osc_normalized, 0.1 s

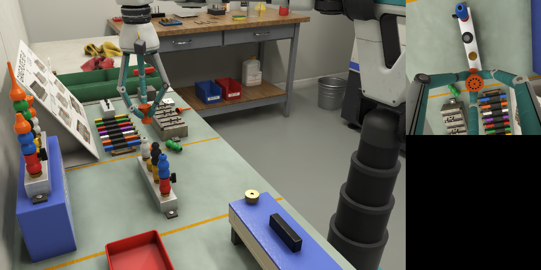R 548 -251 182, 0 0 -100, 66 -75 0, 8, tips 0 -10 199, 9 6 199, -9 6 199. Base. Camera 796 452 510, -44 -77 -47, -87 50 -1

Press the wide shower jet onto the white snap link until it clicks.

[0.000, -0.035, -0.067, 0.000, 0.000, 0.000, 0.86, 0.000, 0.000, 0.000, 0.000, 0.000, 0.000, 0.000, 0.000, 0.000, 0.000, 0.000, 0.000]
